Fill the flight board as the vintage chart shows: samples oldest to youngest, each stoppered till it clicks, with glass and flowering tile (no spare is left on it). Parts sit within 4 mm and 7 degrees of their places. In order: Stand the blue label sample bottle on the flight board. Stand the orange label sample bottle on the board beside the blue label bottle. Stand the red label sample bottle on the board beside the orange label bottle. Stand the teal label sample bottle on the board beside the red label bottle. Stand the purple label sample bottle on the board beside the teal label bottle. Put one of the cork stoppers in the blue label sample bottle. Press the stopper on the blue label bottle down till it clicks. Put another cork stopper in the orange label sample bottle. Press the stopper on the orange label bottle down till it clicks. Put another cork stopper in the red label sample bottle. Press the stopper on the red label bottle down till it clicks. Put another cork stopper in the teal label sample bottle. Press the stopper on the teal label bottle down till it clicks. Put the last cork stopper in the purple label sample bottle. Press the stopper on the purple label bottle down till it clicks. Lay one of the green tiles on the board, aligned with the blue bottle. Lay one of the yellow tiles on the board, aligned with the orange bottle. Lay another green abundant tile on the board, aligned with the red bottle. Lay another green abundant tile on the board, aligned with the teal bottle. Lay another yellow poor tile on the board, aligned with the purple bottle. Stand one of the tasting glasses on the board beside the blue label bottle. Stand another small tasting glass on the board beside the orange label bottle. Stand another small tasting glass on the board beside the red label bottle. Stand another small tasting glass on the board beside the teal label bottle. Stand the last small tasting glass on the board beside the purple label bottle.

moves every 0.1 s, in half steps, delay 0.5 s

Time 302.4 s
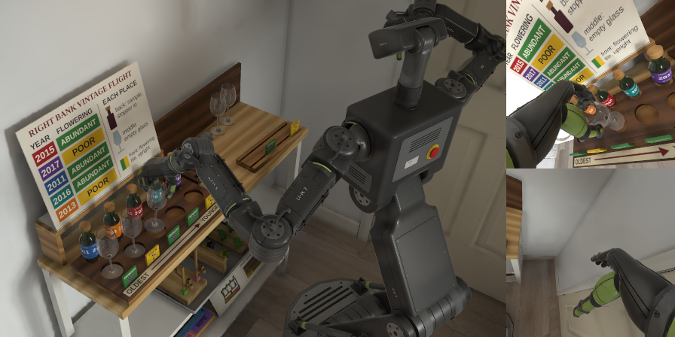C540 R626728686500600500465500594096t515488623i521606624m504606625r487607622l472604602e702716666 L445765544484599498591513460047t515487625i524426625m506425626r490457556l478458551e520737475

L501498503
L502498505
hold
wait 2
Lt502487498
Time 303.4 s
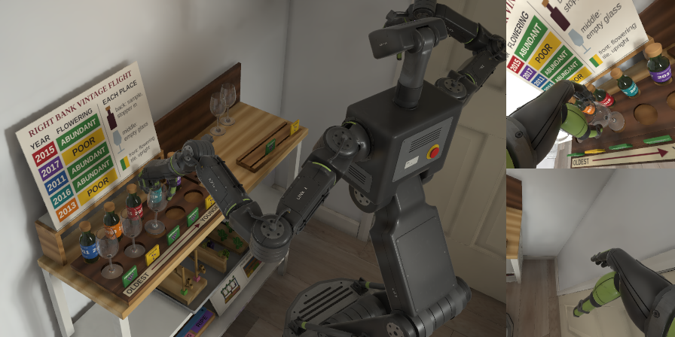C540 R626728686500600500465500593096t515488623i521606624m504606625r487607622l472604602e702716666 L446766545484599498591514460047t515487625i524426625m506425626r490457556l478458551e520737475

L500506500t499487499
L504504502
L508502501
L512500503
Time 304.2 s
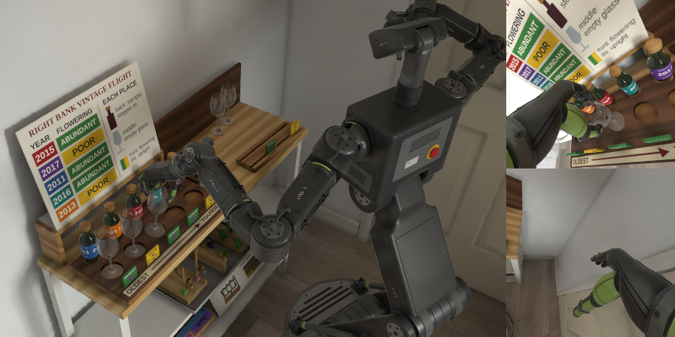C540 R626728686500600500465500593096t515488623i521606624m504606625r487607622l472604602e702716666 L446768544483598496591514460047t515487624i524426625m506425626r490457556l478458551e521737475

L490502498501500492500
L487500499501500492500
L489500500501500492500
L490500498500500494500
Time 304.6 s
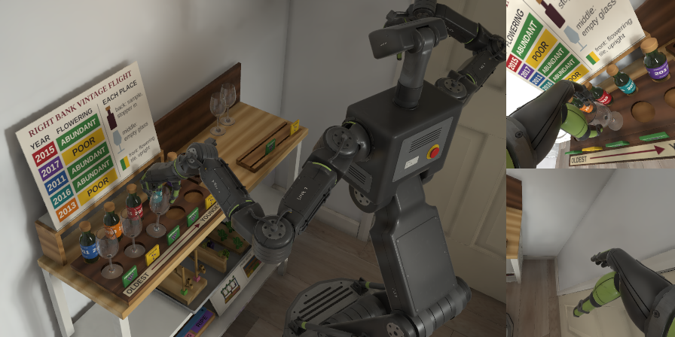C540 R626728686500600500465500594096t515488623i521606624m504606625r487607622l472604602e702716666 L447769544484599496591513460047t515487624i524426625m506425626r490457556l478458551e521738475

L490500498500500494500
L490500498501500492500
L488502497503500493500
L490502498502500494500
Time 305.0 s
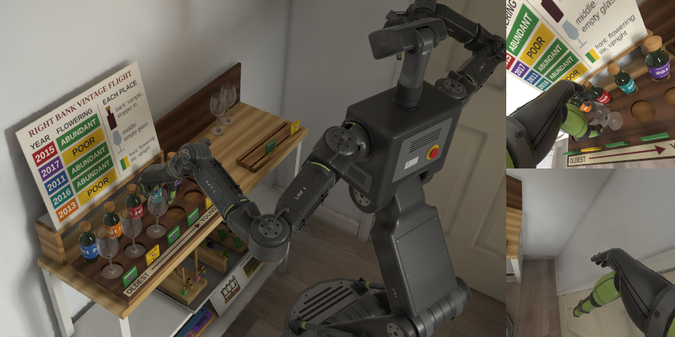C540 R626728686500600500465500593096t515488623i521606624m504606625r487607622l472604602e702716666 L445770544490599497591508460047t515487624i524426625m506425626r490457556l478458551e519737476

L492500499500500496500
hold
hold
hold
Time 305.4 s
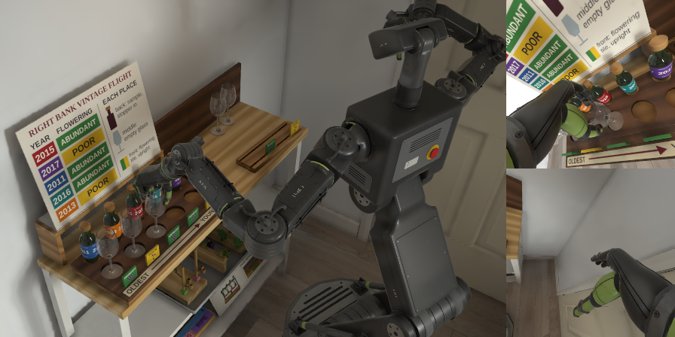C540 R626728686500600500465500593096t515488623i521606624m504606625r487607622l472604602e702716666 L442771543495600498592504461047t515487624i524426625m506425626r490457556l478458551e517736477

hold
hold
L503500499
hold
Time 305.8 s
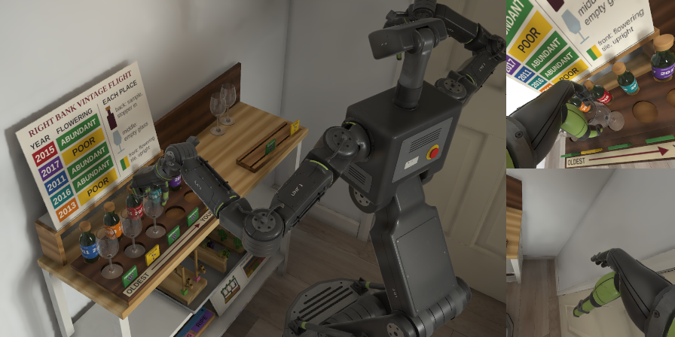C540 R626728686500600500465500594096t515488623i521606624m504606625r487607622l472604602e702717666 L441771543497600498592502460047t515487624i524426625m506425626r490457556l478458551e515735478

hold
Lt500489499i499505499
L502498501501500498500t500496500i500502500m500503500
Lt500501500i500499500m500499500
L500496500t500503500i500497500m500497500
L500482500t500504500i500495500m500495500
L502464501t500507500i500490500m500490500r500502504l501502502
L507454503t500502500i500492500m500493500r500501503l500501503
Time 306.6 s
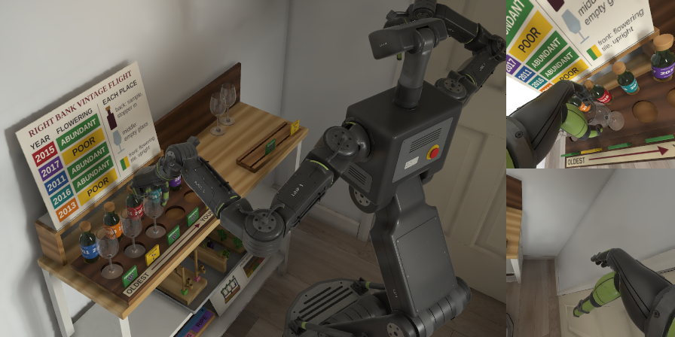C540 R626728686500600500465500594096t515488623i521606624m504606625r487607622l472604602e702717666 L442771543497600498592502460047t515487624i524426625m506425626r490457556l478458551e516735478

L515454506t500501500i500493500m500494499r500502507l500502506
L530462517502498501500t500501500i500495500m500496499e499504502
L545474532502496501500r500500504l500500503e499506502
L555480554502492501500r500500502l501500502e487496510
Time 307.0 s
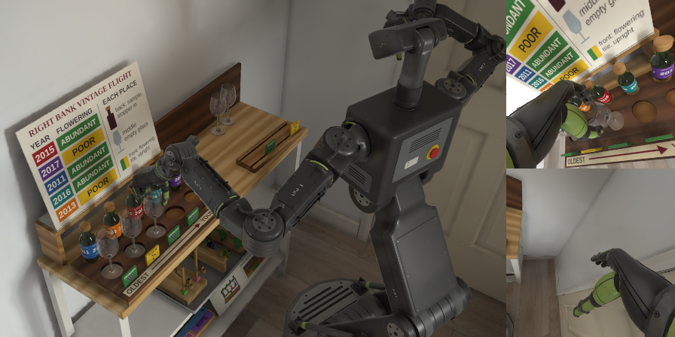C540 R626728686500600500465500594096t515488623i521606624m504606625r487607622l472604602e702717666 L442769543498600499592501461055t515491625i524422625m506421626r490457556l478458551e515735478

L559482571503490499500r500500502e476488516
L558484583504488500500e462478529
L556486589504484500500l500500501
L553490592504482500500r500501501
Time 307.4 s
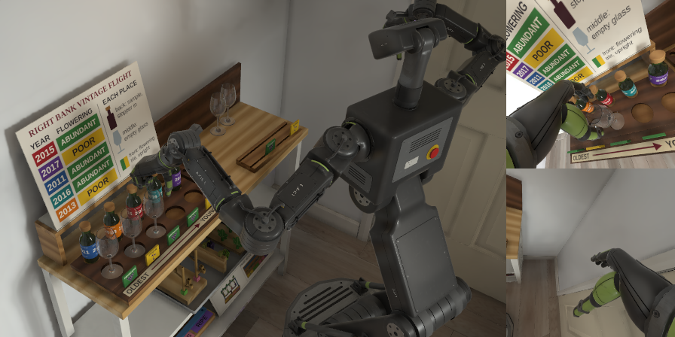C540 R626728686500600500465500593096t515488623i521606624m504606625r487607622l472604602e702716666 L446760546497600500592502462067t515494625i524412626m506413625r490459563l478461557e515735479

L549490595507482499500
L544492597509480499500
L543492598509478499500
L539494597509476499500
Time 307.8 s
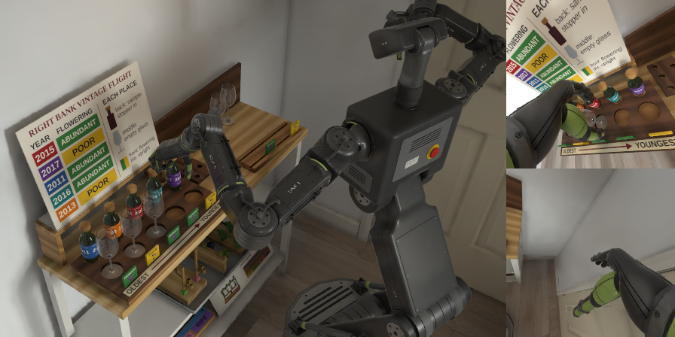C540 R626728686500600500465500594096t515488623i521606624m504606625r487607622l472604602e702716666 L459757561497600502595503469068t515495625i524411625m506412625r490459565l479461559e507731484

L538494596508474501500e452450614
L535496597508474501500e462450621
L533496601511476500500e474458624
L532500600509476499500
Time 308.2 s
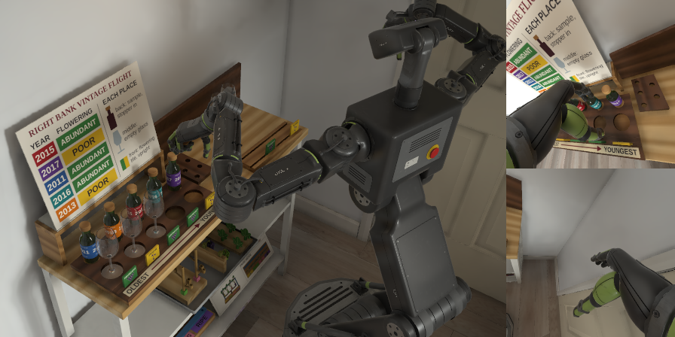C540 R626728686500600500465500594096t515488623i521606624m504606625r487607622l472604602e702716666 L469755582496600507599505484068t515495625i524411625m506412625r490460566l478461560e494721501

L530500599508476501500
L525500600510476502500
L523500599511476500500
L519502599509478499500e524492614
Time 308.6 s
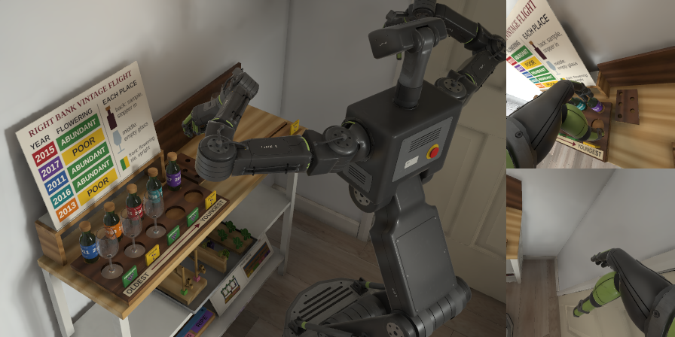C540 R626728687500600500465500594096t515488623i521606624m504606625r487607622l472604602e702716666 L477755604494599512600505503068t515495625i524411625m506412625r490460566l478461560e485711527

L516504600508480501500e531496611
L512506601508482501500e538500605
L509508602508484501500
L502510598506486500500
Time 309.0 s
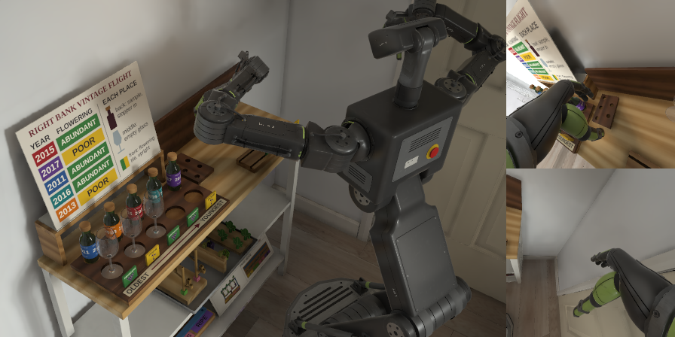C540 R626728687500600500465500593096t515488623i521606624m504606625r487607622l472604602e702716666 L483755627491598517597505522068t515495625i524411625m506412625r490460566l478461560e486708555

L495510595506488500500
L487512581504490502500
L482512564504494502500
L480514542
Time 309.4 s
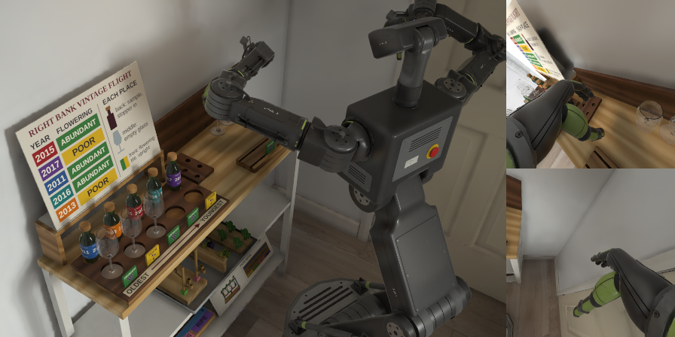C540 R627728687500600500465500594096t515488623i521606624m504606625r487607622l472604602e702716666 L486757649488597521593503537068t515495625i524411625m506412625r490460566l478461560e494708578

L481516520
L487510505
L494502500502500501500
hold
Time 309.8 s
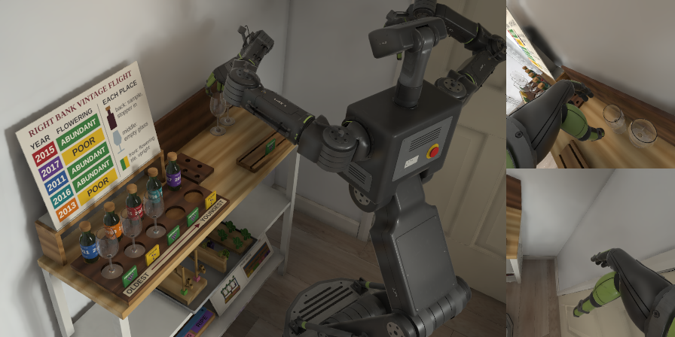C540 R627729687500600500465500594096t515488623i521606624m504606625r487607622l472604602e702716666 L485759670486597522589502545068t515495625i524411625m506412625r490460566l478461560e505712595

hold
hold
hold
L498498495
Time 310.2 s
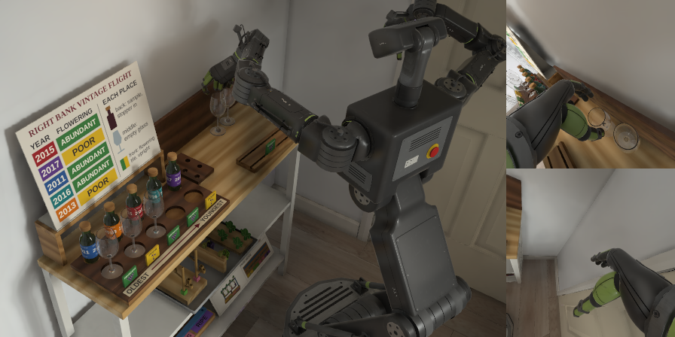C540 R627728687500600500465500594096t515488623i521606624m504606625r487607622l472604602e702716666 L482762675486596523589502545068t515495625i524411625m506412625r490460566l478461560e508714598

L497498492
hold
hold
hold
L503508497
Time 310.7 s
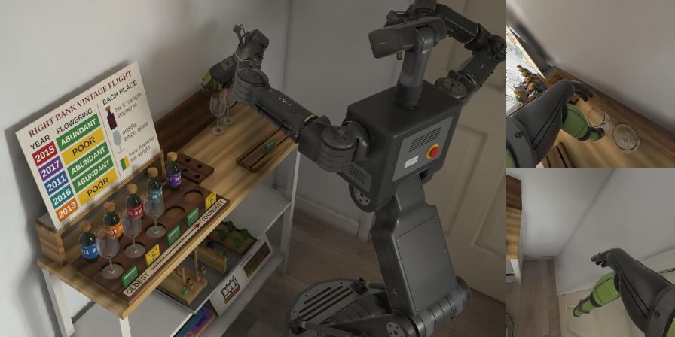C540 R627728687500600500465500594096t515488623i521606624m504606625r487607622l472604602e702716666 L482762675486596524589502545068t515495625i524411625m506412625r490460566l478461560e508714598

L506520496
L503534497e504510506
L500540496t500496500i500505500m500505500e502516505
L500538496
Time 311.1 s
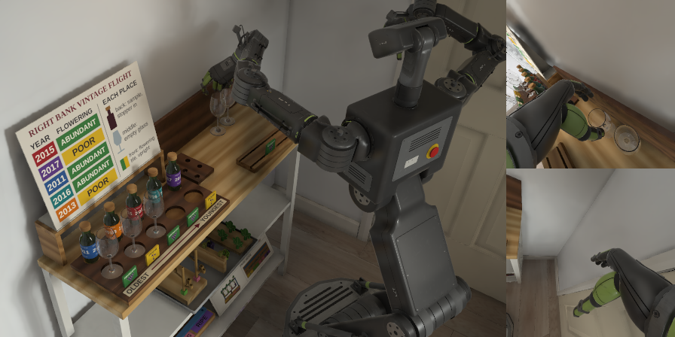C540 R627728687500600500465500594096t515488623i521606624m504606625r487607622l472604602e702716666 L482762674486596524589502545068t515495625i524411625m506412625r490460566l478461560e507714597

L500534496t500496500i500505500m500505500
L499522497t500496500i500505500m500505500
L499512497i500505500m500505500
Lt500496500i500505500m500505500
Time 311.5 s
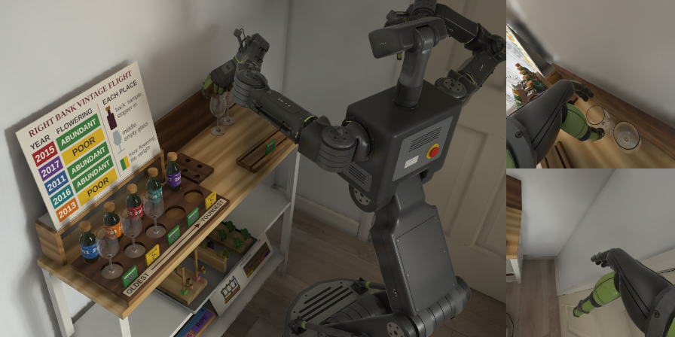C540 R627728687500600500465500594096t515488623i521606624m504606625r487607622l472604602e702716666 L482768674486596524589502545068t515495625i524412625m506412625r490460566l478461560e507717598

L502498496t500496500i500505500m500505500
Lt500496500i500505500m500505500
Lt500501500i500505500m500499500
Lt500498500i500501500m500501500
